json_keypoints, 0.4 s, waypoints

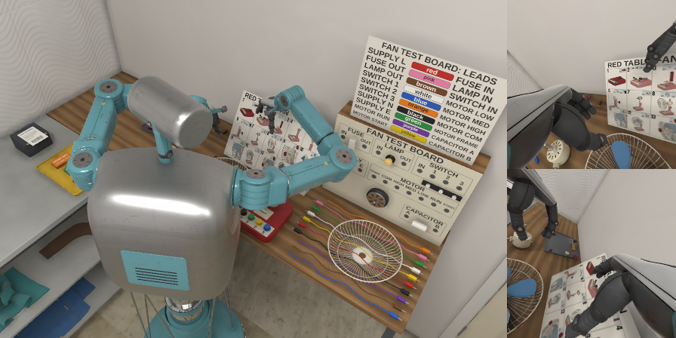R 535 -223 288, 4 14 -99, 85 52 10, 96, tips 15 -12 123, 21 105 124, 4 107 125. L 492 -45 271, 11 -32 -94, -95 -31 0, 42, tips 15 -18 124, 21 -76 125, 4 -76 125. Base. Camera -707 -318 1281, 70 8 -71, 13 -99 2
{"right": {"points": [530.9, -238.9, 406.6, 485.9, -252.6, 281.9, 584.4, -192.5, 293.7], "thumb": [15.0, -12.4, 122.8], "index": [20.8, 105.4, 124.3], "middle": [4.0, 106.6, 124.9]}, "left": {"points": [479.4, -6.4, 384.2, 462.7, -54.6, 271.2, 521.9, -35.3, 271.4], "thumb": [15.0, -18.4, 124.5], "index": [20.7, -75.6, 125.4], "middle": [3.8, -75.8, 125.5]}, "base": [0.0, 0.0, 0.000]}

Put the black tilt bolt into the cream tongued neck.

{"right": {"points": [530.6, -238.1, 407.0, 485.8, -251.9, 282.2, 584.3, -191.9, 294.1], "thumb": [15.1, -12.6, 122.7], "index": [20.9, 105.4, 124.4], "middle": [3.9, 106.5, 125.4]}, "left": {"points": [479.2, -5.7, 384.3, 462.4, -54.0, 271.3, 521.8, -34.6, 271.4], "thumb": [15.1, -18.5, 124.8], "middle": [3.7, -75.8, 125.5]}, "base": [79.8, 80.8, 0.239]}
